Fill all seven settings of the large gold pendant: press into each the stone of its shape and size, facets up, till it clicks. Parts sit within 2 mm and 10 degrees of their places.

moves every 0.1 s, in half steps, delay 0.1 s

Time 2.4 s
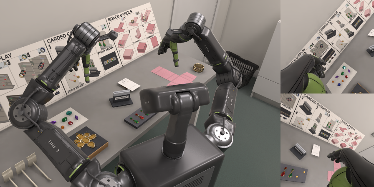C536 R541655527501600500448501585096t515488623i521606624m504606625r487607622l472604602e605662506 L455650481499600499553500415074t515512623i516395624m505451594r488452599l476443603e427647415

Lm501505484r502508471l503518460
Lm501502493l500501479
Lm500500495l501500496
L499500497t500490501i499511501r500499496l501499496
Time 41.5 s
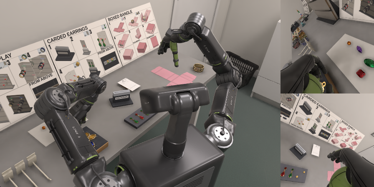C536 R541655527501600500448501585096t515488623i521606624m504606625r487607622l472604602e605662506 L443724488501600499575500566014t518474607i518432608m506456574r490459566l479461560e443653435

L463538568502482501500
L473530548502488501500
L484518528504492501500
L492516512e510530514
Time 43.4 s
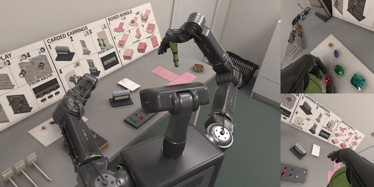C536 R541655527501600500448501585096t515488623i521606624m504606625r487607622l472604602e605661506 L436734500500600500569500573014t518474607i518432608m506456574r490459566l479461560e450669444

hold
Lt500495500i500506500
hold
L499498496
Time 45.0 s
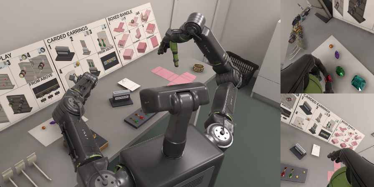C536 R541655527501600500448501585096t515488623i521606624m504606625r487607622l472604602e605661506 L436731500500600500569500573005t518469607i518440609m507456568r490459561l479460555e450668444

L499480497t500492496i501510495m500500497r500499497l500499498
L499490497
hold
Lm500499498r500499498l500499498
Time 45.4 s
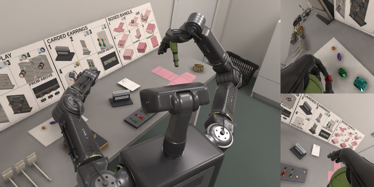C536 R541655527501600500448501585096t515488623i521606624m504606625r487607622l472604602e605661506 L436728500500600500569500573005t518469607i518440609m507456565r490459558l479459553e450666444

L499498496500502500500
L503496492500506500500
L504492489502514501500
L508484482502528501500
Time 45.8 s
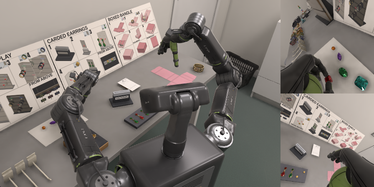C536 R541655527501600500448501585096t515488623i521606624m504606625r487607622l472604602e605661506 L437728499500600500573500569006t518469607i518440609m507455563r490458556l478458551e448664442

L514476471500540500500e470450465
L518472464500554500500
L522470459500564500500
L523476455500568500500
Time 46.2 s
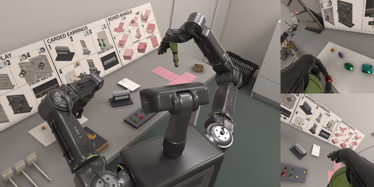C536 R541655527501600500448501585096t515488623i521606624m504606625r487607622l472604602e605661506 L441722492500600500594500535006t518469607i518440609m507455563r490458556l478458551e439652432

L523484455500570500500
L525492456500570500500e463470441
L525496456500568500500e465476440
L523500455500568500500e463486439
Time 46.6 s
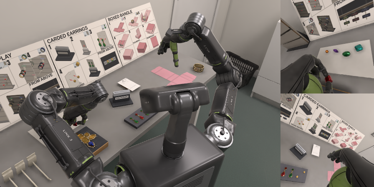C536 R541655527501600500448501585096t515488623i521606624m504606625r487607622l472604602e605661506 L445721484500600500599500488006t518469607i518440609m507455563r490458556l478458551e432647422

L523502457498566499500e461494439
L519504462500558500500e465502446
L515506469500546500500e471506455
L511504478501532498500e483506469
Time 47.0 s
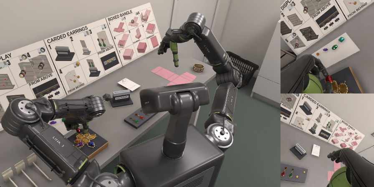C536 R541655527501600500448501585096t515488623i521606624m504606625r487607622l472604602e605661506 L450722475499600500583501444006t518469607i518440609m507455563r490458556l478458551e424645409

L506504487501518498500
L503506492500508500500
L501510496
L501508498
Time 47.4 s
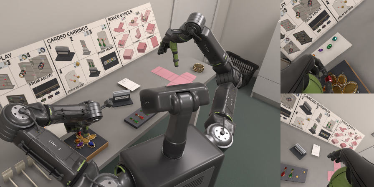C536 R541655527501600500448501585096t515488623i521606624m504606625r487607622l472604602e605662506 L451723473500600500575500434006t518469607i518440609m507455563r490458556l478458551e421646404

hold
hold
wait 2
L498504499
L498508499
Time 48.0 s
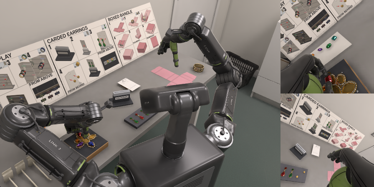C536 R541655527501600500448501585096t515488623i521606624m504606625r487607622l472604602e605662506 L452724473500600500576500435006t518469607i518440609m507455563r490458556l478458551e421647405

L499512497
L501512498
L501508498
hold
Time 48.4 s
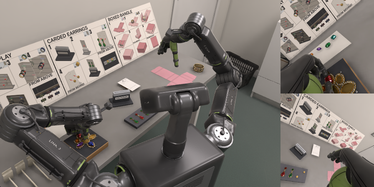C536 R541655527501600500448501585096t515488623i521606624m504606625r487607622l472604602e605662506 L451726473500600500576500435006t518469607i518440609m507455563r490458556l478458551e421648406

hold
L499502497t500494497i501508496
L499498497t500498499i500503499
Lt500501500i500499500
Lt500504500i500497500
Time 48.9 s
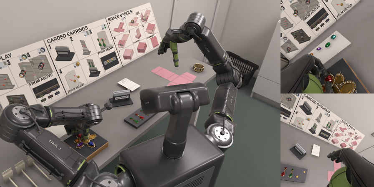C536 R541655527501600500448501585096t515488623i521606624m504606625r487607622l472604602e605662506 L451726473500600500576500435006t518469607i518440609m507455563r490458556l478458551e421648406

L499490496t500505501i500496500
L502482494t500502500
L509486491t500499500i500497499m500501505r500500503l500500503
L514494484t500498499m500500506r500501504l500501503
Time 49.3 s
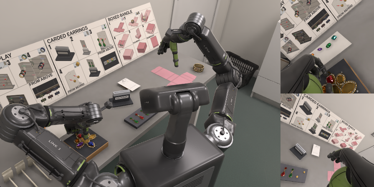C536 R541655527501600500448501585096t515488623i521606624m504606625r487607622l472604602e605662506 L452724473500600500576500435012t518472607i518436609m507455563r490458556l478458551e421647405

L511504487i500499498m500500506r500502507l501502506
L504512495i500500499m500500506
L501510498m500501505r499500504l500500503
Lr500500502l500500502
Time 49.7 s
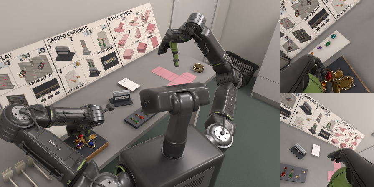C536 R541655527501600500448501585096t515488623i521606624m504606625r487607622l472604602e605662506 L453725471500600501576501435010t518471607i518436606m507456571r490460563l479460557e421648405

Lr500500502
Li499500502
L501502496t499504500i498495502l500501501
L501494496i498494503
L499486497i499493503e504490495
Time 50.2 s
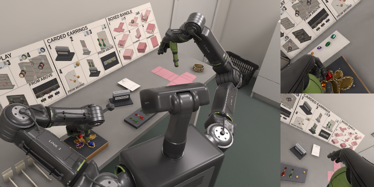C536 R541655527501600500448501585096t515488623i521606624m504606625r487607622l472604602e605662506 L454725471500600500576500435012t517472606i518435607m507457574r490460565l479461559e421648405

L494482506i499495502r500500501e504488495
L486486516i500500499e501496498
L474490534500502500500e497504501
L460492550i500502499e499508508
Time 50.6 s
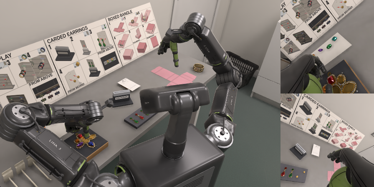C536 R541655527501600500448501585096t515488623i521606624m504606625r487607622l472604602e605662506 L451722474500600500575500434017t517475607i517430609m507457574r490460566l478461559e422646405

L448496567500504500500e503512518
L440500579e503518524
L437514580502502501500e504528533
L441526577502502501500e506534540
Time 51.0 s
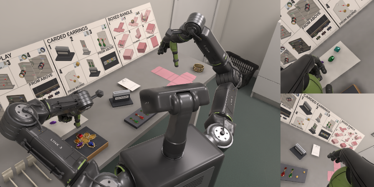C536 R541655527501600500448501585096t515488623i521606624m504606625r487607622l472604602e605662506 L438723492500600499574499433016t517475607i517431608m507457574r490460566l478461559e422651410

L449532565502502501500e506536538
L460530552504502501500e506532532
L472524535
L483514520502502501500
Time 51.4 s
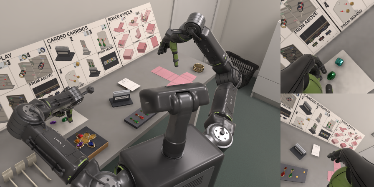C536 R541655527501600500448501585096t515488623i521606624m504606625r487607622l472604602e605662506 L429730504500600500573500432016t517475607i517431608m507457574r490460566l478461559e424656416

L494516506
L498518499
L501514498
L501504498
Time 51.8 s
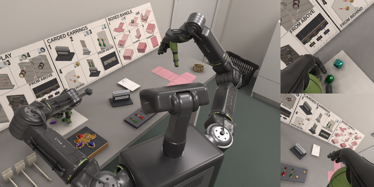C536 R541655527501600500448501585096t515488623i521606624m504606625r487607622l472604602e605662506 L428734506500600500572500431016t517475607i517431608m507457574r490460566l478461559e424659418

hold
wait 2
L499498497t501496500i501506500
hold
hold
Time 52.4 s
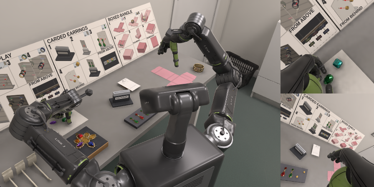C536 R541655527501600500448501585096t515488623i521606624m504606625r487607622l472604602e605662506 L428734506500600500572500431015t517474607i517432608m507457574r490460566l478461559e424660419

Lt500498500i500506500
Lt500498500i501506500
Lt500502500
Lt500500499i500502498
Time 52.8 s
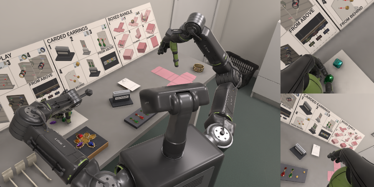C536 R541655527501600500448501585096t515488623i521606624m504606625r487607622l472604602e605662506 L428734506500600500572500431008t517471607i518439609m507457574r490460566l478461559e424660419

Lt500497498i500503497m500500499r500500498l501499499
Lt500495498m500500497r500500497l501499498
Lt501495498i501504498l501500497
L498494499i501506498m500500497r500500497l500500498
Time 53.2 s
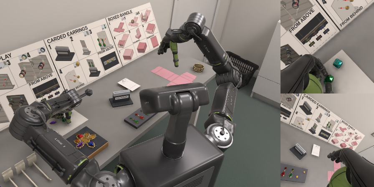C536 R541655527501600500448501585096t515488623i521606624m504606625r487607622l472604602e605662506 L428734506500600500572500431007t517470607i518439608m507457572r490460564l479460558e424660419

L498488499t500496498m500500497r500500497l500500498
L501478498t500495497i501508497m500500497r500500497l500500498
L501470496
L501474496t501494496i502509495m500500497r500500497l500499498
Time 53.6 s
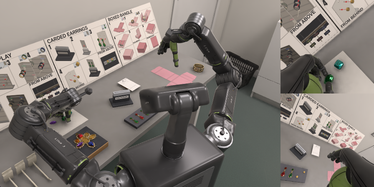C536 R541655527501600500448501585096t515488623i521606624m504606625r487607622l472604602e605662506 L427732506500600500572500431007t518470607i518439609m507457569r490460561l479460555e424659418

hold
L499496497t501493496m500500497r500499497l500499498
hold
Lt500493496m500499498l500499498
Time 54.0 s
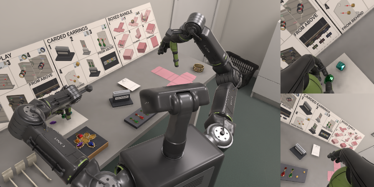C536 R541655527501600500448501585096t515488623i521606624m504606625r487607622l472604602e605662506 L428729506500600500572500431007t518470607i518439608m507457565r490459558l479459553e424658418

L501496496500502500500m500499498r499499499
L504492493500508500500
L509484484500516500500e492488480
L516478476502526501500m500499499r500499499e487482468
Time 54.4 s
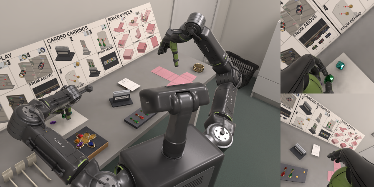C536 R541655527501600500448501585096t515488623i521606624m504606625r487607622l472604602e605662506 L429727504500600500568500427007t518470607i518439608m507456563r490458557l478458551e423656415

L526474466500538500500
L531468458500550500500
L537470451500560500500
L541480446500566500500
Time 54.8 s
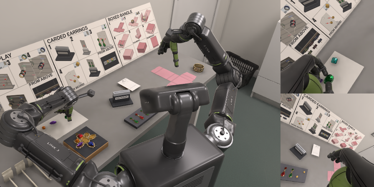C536 R541655527501600500448501585096t515488623i521606624m504606625r487607622l472604602e605662506 L434722497499600500543501410008t518470607i518439608m507455562r490458556l478458551e419654407

L544490445500568500500e474512439
L544494443501570498500e480514447
L544498443501570498500e482522454
L546500444500570500500e483530463
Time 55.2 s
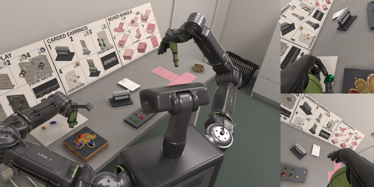C536 R541655527501600500448501585096t515488623i521606624m504606625r487607622l472604602e605662506 L445720484500600500485500401008t518470607i518439608m507455562r490458556l478458551e412658391

L544500445500568500500e486530472
L540502448498564499500
L535504457498554499500
L528506465499544497500
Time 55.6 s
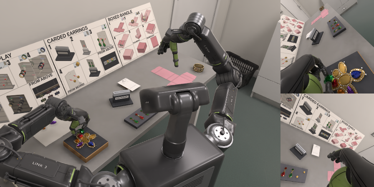C536 R541655527501600500448501585096t515488623i521606624m504606625r487607622l472604602e605661506 L453721474499600500445500417008t518470607i518439608m507455562r490458556l478458551e410662386

L521506473499532497500
L515506482500520500500
L508506490500510500500
L502508494498504499500
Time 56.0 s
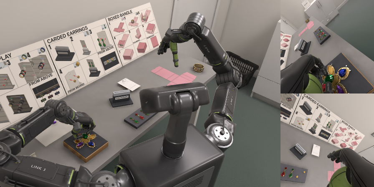C536 R541655527501600500448501585096t515488623i521606624m504606625r487607622l472604602e605661506 L458722469500600501428500431008t518470607i518439608m507455562r490458556l478458551e409667386

L501508498
hold
L501502498
hold
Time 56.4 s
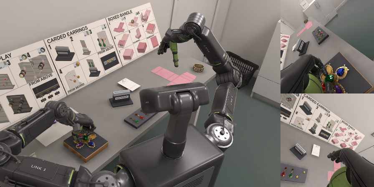C536 R541655527501600500448501585096t515488623i521606624m504606625r487607622l472604602e605661506 L458724469500600500428500431008t518470607i518439608m507455562r490458556l478458551e409667386

hold
hold
L501504498
L503510499
L503514499
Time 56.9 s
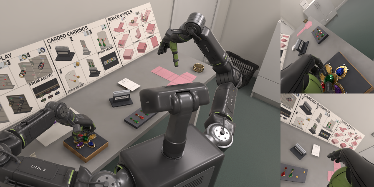C536 R541655527501600500448501585096t515488623i521606624m504606625r487607622l472604602e605661506 L458725469500600500428500431008t518470607i518439608m507455562r490458556l478458551e409668386

L501514498
L501508498
Le502492501
hold
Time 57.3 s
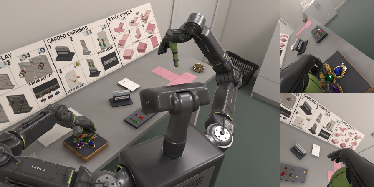C536 R541655527501600500448501585096t515488623i521606624m504606625r487607622l472604602e605662506 L458727469500600500428500431008t518469606i518439608m507455562r490458556l478458551e409668386

hold
L501500498t501495497i501507497
L501498498t500498499i500503499
Lt500501500i500499500
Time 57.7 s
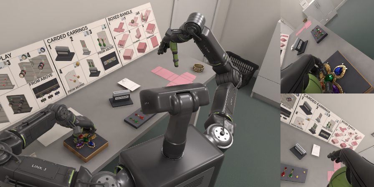C536 R541655527501600500448501585096t515488623i521606624m504606625r487607622l472604602e605662506 L458727469500600500428500431008t518469607i518438609m507455562r490458556l478458551e409667387

Lt500504500i500497500
L501498498i500496500
L499496497t500502500i500497500
L499488497i500498500m500500501r500500501
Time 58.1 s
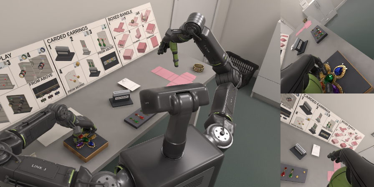C536 R541655527501600500448501585096t515488623i521606624m504606625r487607622l472604602e605662506 L458727469500600500428500431013t517472606i518435608m507455562r490458556l478458551e409667386

L499482496
L491486489m500501503r500501502l500501501
L485494482i499500499m500502506r500500503l500501504
L487504487m500502507r500501503l500501503
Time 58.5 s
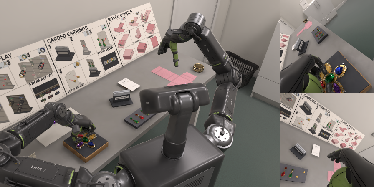C536 R541655527501600500448501585096t515488623i521606624m504606625r487607622l472604602e605662506 L456724467500600500428500431012t517472606i518434608m507456565r490458558l478459553e409667383

L496512494m500501507l501501506
L501510498m500500505r500503504l501501504
Ll501501504
Li500499502r500501503
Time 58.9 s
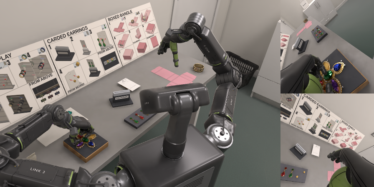C536 R541655527501600500448501585096t515488623i521606624m504606625r487607622l472604602e605662506 L455726467500600500428500431011t517472606i518435606m507457573r490461563l479461558e409668383

hold
L499502497m500500501r500499503l500500501
L501494498t500497499i500501500r500499501l501500500
L499484497t500494498i500504499m500500498r500499499l500500498
L492482504502494501500t500499500i500500501m500500501r500499501l500500501
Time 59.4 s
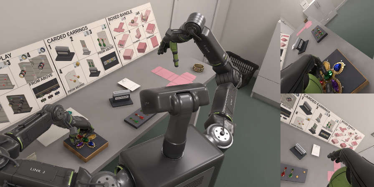C536 R541655527501600500448501585096t515488623i521606624m504606625r487607622l472604602e605662506 L455725467500600500428500431010t518471606i518435607m507457574r490460565l479461559e409668383

L485486512502484501500i500499501l500500501
L471490524500472500500t500503501r500500502
L455490535500460500500
L440494548500446500500e506476513
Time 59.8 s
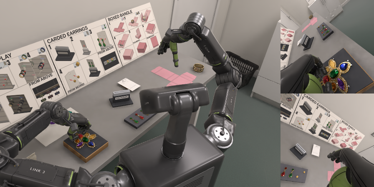C536 R541655527501600500448501585096t515488623i521606624m504606625r487607622l472604602e605662506 L450722471500600500440500420010t518471606i518435608m507457574r490460566l479461560e409666383

L430498557500436500500
L427498562500432500500
L424502563500430500500
L424514563502432501500e515480549
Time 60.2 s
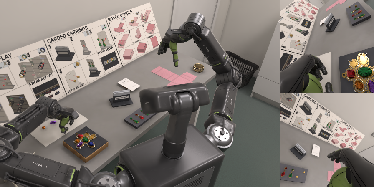C536 R541655527501600500448501585096t515488623i521606624m504606625r487607622l472604602e605662506 L437722482501600500478500402010t517471606i518435608m507457575r490460566l479461560e410662387

L428528558502434501500
L439532549499444502500
L453530539499456502500
L468522527501468503500
